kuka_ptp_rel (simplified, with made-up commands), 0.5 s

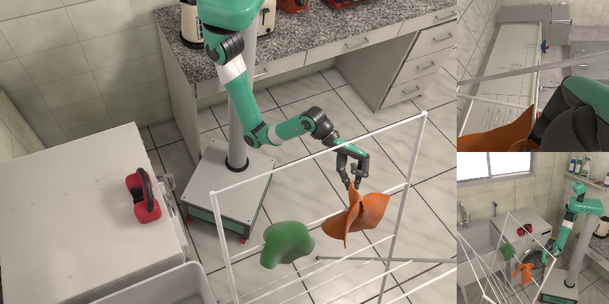R joints -68 22 126 -2 -78 -61, 355 592 1212, 76 38 -53, -36 92 15, 0, tips 29 39 153, 26 61 154, 9 56 79. Camera 1067 404 2288, -52 -20 -83, -37 93 0

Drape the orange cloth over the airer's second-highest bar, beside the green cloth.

; hold
